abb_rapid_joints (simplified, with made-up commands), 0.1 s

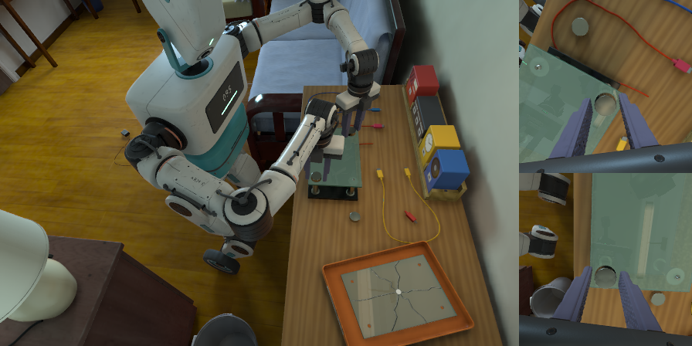R joints 94 18 -90 100 94 -91 164, 410 -22 108, 0 0 -100, 99 15 0, 41. L joints 101 42 -101 100 -82 86 -161, 470 193 108, 0 0 -100, 62 78 0, 41. Torso joints 297. Base. Camera 524 -527 861, -31 50 -81, 92 37 -12
T_ROB_R: MoveAbsJ [93.7,17.7,-89.7,100.0,93.9,-90.8,163.6], v10, fine, tool0;
T_ROB_R: g_MoveTo 41.0;
T_ROB_L: MoveAbsJ [101.5,41.7,-100.6,99.7,-82.1,85.8,-161.5], v10, fine, tool0;
T_ROB_L: g_MoveTo 40.9;
Set_torso [296.8];
Set_base [0.0,0.0,0.0];

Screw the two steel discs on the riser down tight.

T_ROB_R: MoveAbsJ [93.6,17.7,-89.5,100.0,93.8,-90.9,159.6], v10, fine, tool0;
T_ROB_L: MoveAbsJ [101.5,41.7,-100.6,99.7,-82.1,85.8,-157.0], v10, fine, tool0;
